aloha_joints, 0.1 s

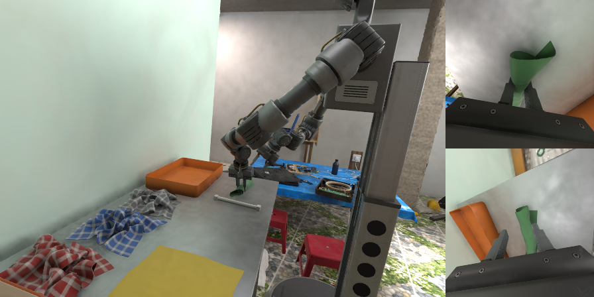R joints 20 28 -80 112 38 -79 -47, 409 -130 95, 52 2 -85, -85 -3 -52, 50. L joints 43 12 -76 71 -58 -28 40, 438 22 22, -3 -31 -95, 100 3 -4, 20. Torso joints 915. Base. Camera 144 1082 452, 35 -91 -21, -92 -38 8
[0.747, 0.216, -1.332, 1.237, -1.020, -0.493, 0.696, 0.18, 0.346, 0.491, -1.404, 1.956, 0.659, -1.380, -0.827, 0.46, 0.915, 0.000, 0.000, 0.000]

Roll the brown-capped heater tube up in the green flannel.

[0.728, 0.240, -1.346, 1.296, -0.961, -0.549, 0.679, 0.16, 0.142, 0.419, -0.995, 2.018, 0.448, -1.482, -0.998, 0.46, 0.915, 0.000, 0.000, 0.000]
